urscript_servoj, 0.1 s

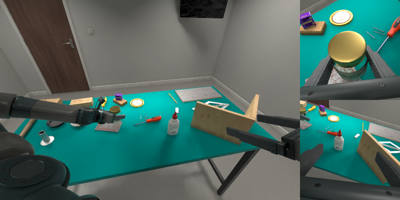R joints 52 29 -27 138 -116 87 19, 544 -41 347, 49 71 -50, 83 -55 3, 128. L joints 54 96 -88 124 5 -34 -90, 523 565 99, 79 10 -61, 13 -99 0, 71. Torso joints 790. Camera 127 52 652, 67 46 -58, 56 -83 0
servoj([0.9010, 0.5134, -0.4644, 2.4037, -2.0218, 1.5167, 0.3387]) # right
rq_move(0) # right
servoj([0.9370, 1.6779, -1.5384, 2.1726, 0.0919, -0.5976, -1.5690]) # left
rq_move(113) # left
set_torso([0.790])

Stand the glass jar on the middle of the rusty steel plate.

servoj([0.8999, 0.5137, -0.4643, 2.4034, -2.0224, 1.5161, 0.3379]) # right
servoj([1.0121, 1.7030, -1.6537, 2.1445, 0.0362, -0.6742, -1.4471]) # left
rq_move(134) # left
